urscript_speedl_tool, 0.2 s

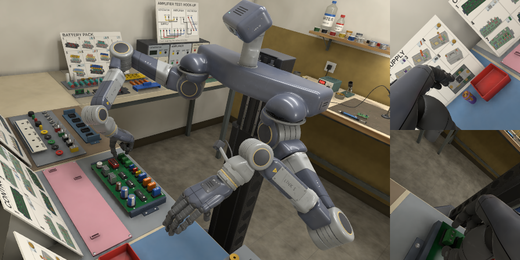R -202 689 988, -1 100 1, 75 0 66, 20, tips 15 22 124, 15 71 126, 7 45 68, -10 40 62, -21 39 56. L 60 550 531, -17 98 -9, 86 20 48, 96, tips 15 12 123, 21 -106 124, 4 -106 125, -13 -107 122, -28 -104 102. Base. Camera 741, 7 48 87, 99 -14 0

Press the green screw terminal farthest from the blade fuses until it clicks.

speedl(in_tool([0.000, -0.019, -0.054, 0.00, 0.00, 0.00]), a=5) # right
rq_move(196) # right
set_thumb([0.000, 0.000, 0.000]) # right
set_index([0.000, 0.009, 0.000]) # right
set_middle([0.000, -0.001, 0.009]) # right
set_ring([0.000, 0.000, 0.000]) # right
set_little([0.000, 0.000, 0.000]) # right
speedl(in_tool([0.000, 0.000, 0.000, 0.00, 0.00, 0.00]), a=5) # left
rq_move(0) # left
set_thumb([0.000, 0.000, 0.000]) # left
set_index([0.000, 0.000, 0.000]) # left
set_middle([0.000, 0.000, 0.000]) # left
set_ring([0.000, 0.000, 0.000]) # left
set_little([0.000, 0.000, 0.000]) # left
set_base([0.000, 0.000, 0.00])
